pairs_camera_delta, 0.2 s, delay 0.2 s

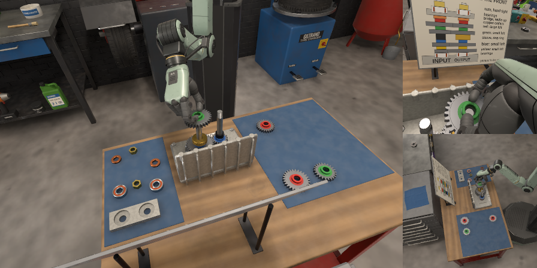R -11 -56 723, 44 71 55, -31 70 -65, 14, tips 23 33 130, 25 77 132, 8 54 76, -13 51 68. Base. Camera 666, -6 -71 -70

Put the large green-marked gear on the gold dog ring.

position x=+1 y=+16 z=+16 rotation rx=-0.1 ry=+0.0 rz=+0.0 grip=-14 thumb thumb_x=+1 thumb_y=+17 thumb_z=-8 index index_x=+2 index_y=-17 index_z=-9 middle middle_x=+0 middle_y=-1 middle_z=+0 ring ring_x=+0 ring_y=+0 ring_z=+0 | base forward=+0 left=+0 turn_left=+0.0
